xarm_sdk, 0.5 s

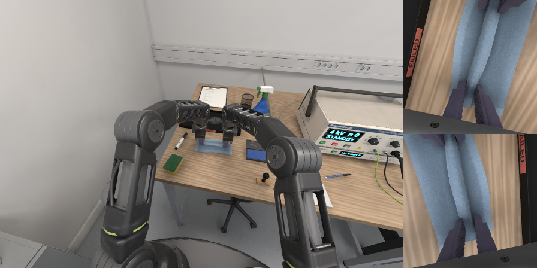R 652 10 28, 19 2 -98, 98 10 19, 18. L 640 144 30, 19 2 -98, -98 -10 -19, 18. Camera 54 18 680, 70 15 -70, 21 -98 0
right.set_servo_cartesian([652.4, 10.5, 28.1, 169.0, 0.1, 95.9])
right.set_gripper_position(138)
left.set_servo_cartesian([640.3, 144.1, 29.8, -168.8, 0.1, -84.0])
left.set_gripper_position(138)

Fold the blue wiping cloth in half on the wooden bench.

right.set_servo_cartesian([684.0, 14.0, 60.6, 163.2, 0.1, 95.9])
right.set_gripper_position(309)
left.set_servo_cartesian([670.8, 146.9, 61.0, -163.5, -0.1, -84.1])
left.set_gripper_position(308)
